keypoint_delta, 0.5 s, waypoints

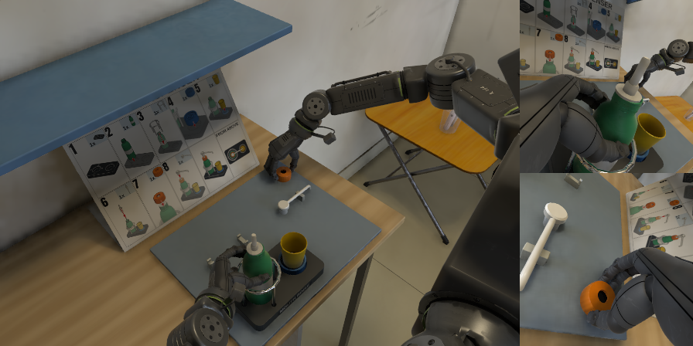R 41 772 787, 0 100 0, -92 0 -39, 32, tips 12 16 104, 20 62 105, 4 61 105, -9 34 51, -18 34 46. L -26 670 436, 73 47 49, 56 0 -83, 48, tips 13 -10 105, 20 -70 105, 5 -70 105, -8 -34 49, -18 -34 44. Base. Camera 800, -2 70 71, 100 3 0

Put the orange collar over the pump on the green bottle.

R496467480487500496515499503t504534487i498480495m500484494r500502496l500501497 L502501500492499513509500488t502467491i498518497m500519495r500499498l500499499 B500500500
